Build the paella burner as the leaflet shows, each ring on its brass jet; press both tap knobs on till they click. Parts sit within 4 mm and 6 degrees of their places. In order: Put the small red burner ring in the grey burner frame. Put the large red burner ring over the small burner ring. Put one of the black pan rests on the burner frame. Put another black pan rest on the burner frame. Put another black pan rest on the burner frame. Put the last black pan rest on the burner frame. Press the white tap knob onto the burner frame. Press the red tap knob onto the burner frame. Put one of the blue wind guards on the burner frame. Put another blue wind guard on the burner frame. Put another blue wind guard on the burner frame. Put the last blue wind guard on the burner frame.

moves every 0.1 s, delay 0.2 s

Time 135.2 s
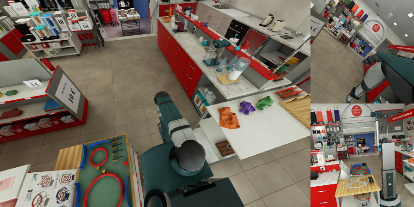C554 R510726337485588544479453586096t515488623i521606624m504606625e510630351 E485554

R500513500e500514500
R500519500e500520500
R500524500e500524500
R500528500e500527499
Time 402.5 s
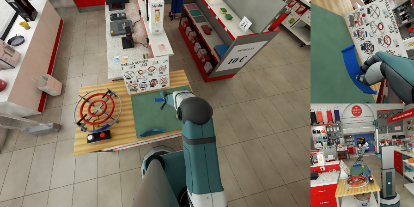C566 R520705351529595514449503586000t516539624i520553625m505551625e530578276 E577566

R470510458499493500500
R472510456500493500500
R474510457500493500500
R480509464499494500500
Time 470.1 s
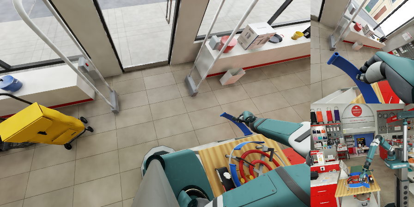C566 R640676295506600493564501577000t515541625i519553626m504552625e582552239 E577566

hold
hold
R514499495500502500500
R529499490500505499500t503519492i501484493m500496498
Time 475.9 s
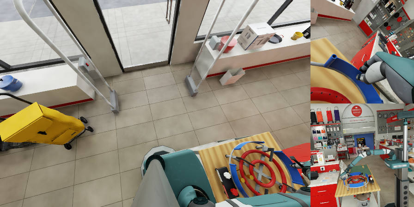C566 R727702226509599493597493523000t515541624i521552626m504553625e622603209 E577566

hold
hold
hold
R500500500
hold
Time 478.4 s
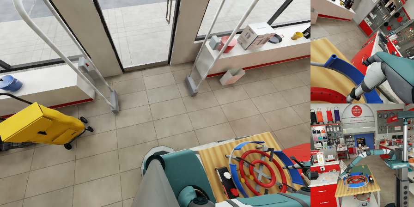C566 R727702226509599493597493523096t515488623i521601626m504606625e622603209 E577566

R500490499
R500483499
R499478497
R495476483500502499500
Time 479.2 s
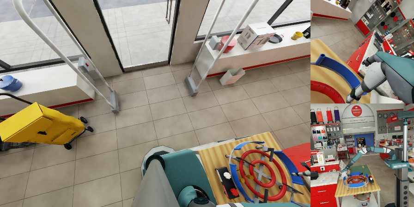C566 R724689216511599493598490518096t515488623i521601626m504606625e620590206 E577566

R474492437500510497500
R471492438500510497500
R469493440499510497500
R467493441499510497500
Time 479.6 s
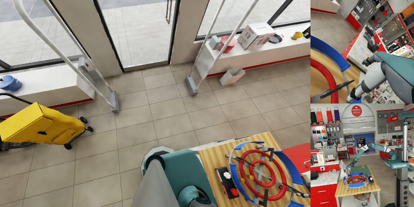C566 R712685186516598491599484502096t515488623i521601626m504606625e614574191 E577566

R464492443499510497500
R461492444499510497500
R458492446499511497500
R456492448499511497500
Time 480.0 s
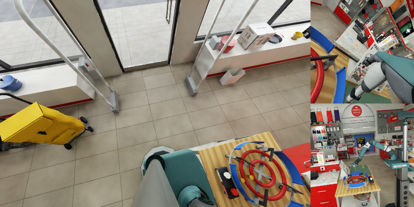C566 R699682165520597488597479489096t515488623i521601626m504606625e609567183 E577566

R453492450498511496500
R451492453498511496500
R448492455498511497500
R446491458498511497500
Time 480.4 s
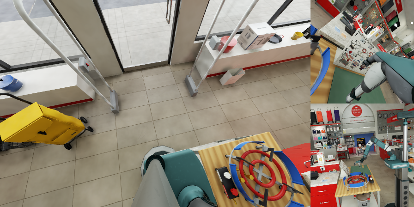C566 R679678143523596483592473473096t515488623i521601626m504606625e600559174 E577566

R445491461497512497500
R442491465497512497500
R442492469497512497500
R452494476498510497500
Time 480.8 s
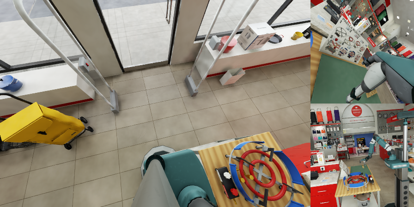C566 R656674126525594475585467459096t515488623i521601626m504606625e590553166 E577566

R465495483498508498500
R481498490
hold
hold
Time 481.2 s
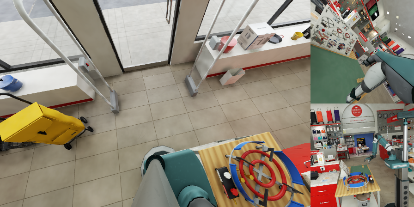C566 R638671118525592469577462449096t515488623i521601626m504606625e581548161 E577566

R499500499
hold
hold
hold
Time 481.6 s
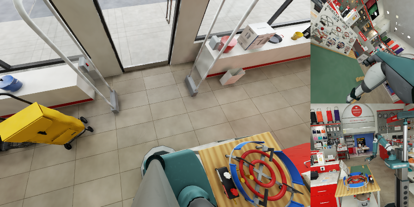C566 R637671117525592469577462449096t515488623i521601626m504606625e581548161 E577566

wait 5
E490500
E470499
E443497
E414495
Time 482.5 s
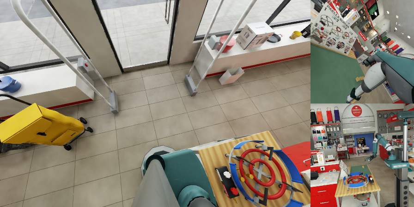C566 R642671123526592470579462452096t515488623i521601626m504606625e584548165 E575566

E386493
E364492
E347491
E338491
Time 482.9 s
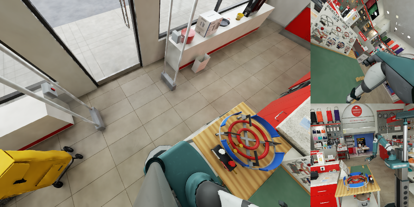C565 R672671181535592481591462483096t515488623i521601626m504606625e603549199 E554565

E335491
E340491
E352492
E371493
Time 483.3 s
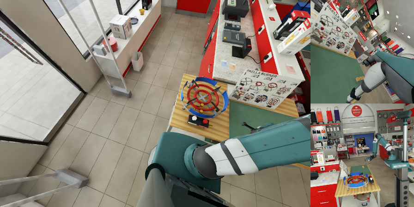C562 R665672304539592508580462546096t515488623i521601626m504606625e600549273 E514562

E395494
E425496
E456498
hold
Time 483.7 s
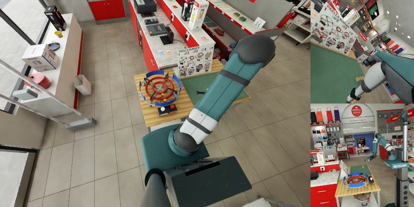C561 R603672380529592527544462581096t515488623i521601626m504606625e564550320 E482561

hold
hold
hold
hold
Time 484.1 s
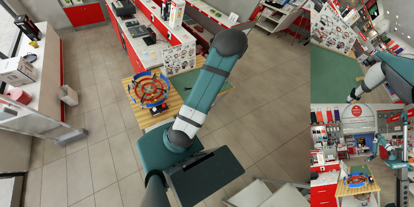C560 R586673390526592530536462585096t515488623i521601626m504606625e554550326 E476560

hold
hold
hold
hold
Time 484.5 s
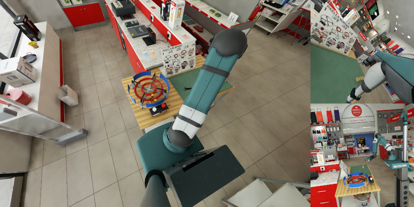C560 R586673390526592530535462585096t515488623i521601626m504606625e554550326 E476560

hold
hold
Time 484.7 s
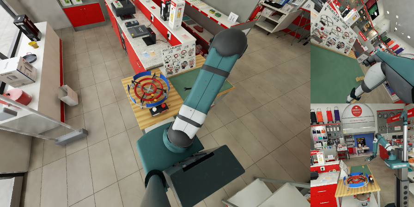C560 R586673390526592530535462585096t515488623i521601626m504606625e554550326 E476560

hold
hold
hold
hold
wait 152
done
